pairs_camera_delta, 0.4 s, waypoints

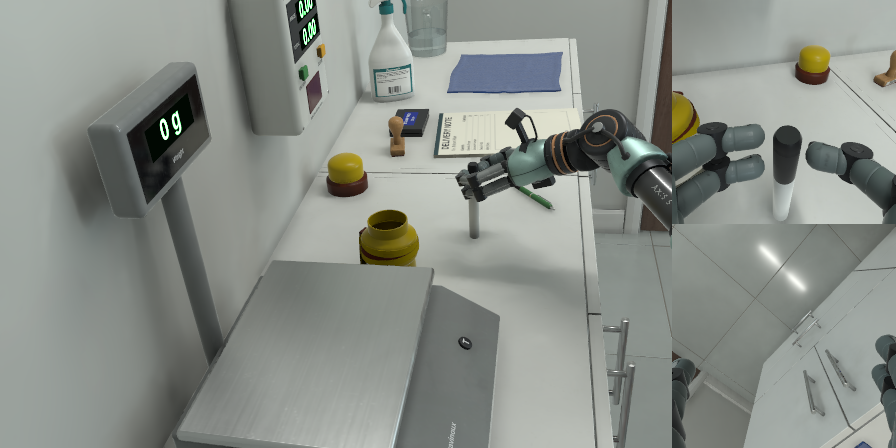R 750 -379 1438, 12 85 52, -85 35 -38, 126, tips 0 -75 146, 12 74 147, -12 74 147. L 209 -75 1123, -70 15 69, 56 -48 67, 26, tips 0 23 130, 12 -20 131, -12 -20 131. Camera 653, -12 -85 -52

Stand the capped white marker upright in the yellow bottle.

R: position x=+0 y=+0 z=+0 rotation rx=+0.0 ry=+0.0 rz=+0.1 | L: position x=+0 y=+0 z=+0 rotation rx=+0.0 ry=+0.3 rz=-0.5 grip=-13 thumb thumb_x=+0 thumb_y=-6 thumb_z=+0 index index_x=+0 index_y=+8 index_z=+0 middle middle_x=+0 middle_y=+10 middle_z=+0
